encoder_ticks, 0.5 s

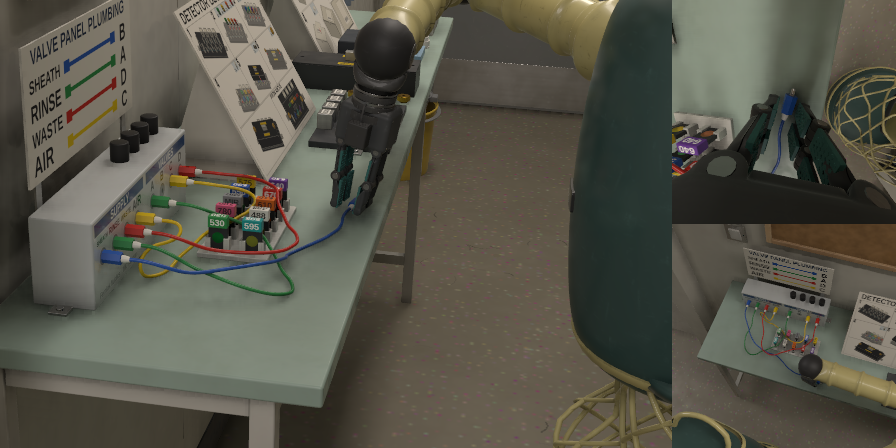R joints 101 55 81 141 85 87 9, 508 -163 29, 16 -5 -99, -96 23 -17, 24. Torso joints 539. Camera 295 1387 628, 14 -91 -38, -99 -17 4
3197,2670,2972,3648,3013,3043,2154,24,539

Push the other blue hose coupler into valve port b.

3190,2670,2964,3647,3000,3037,2154,21,539
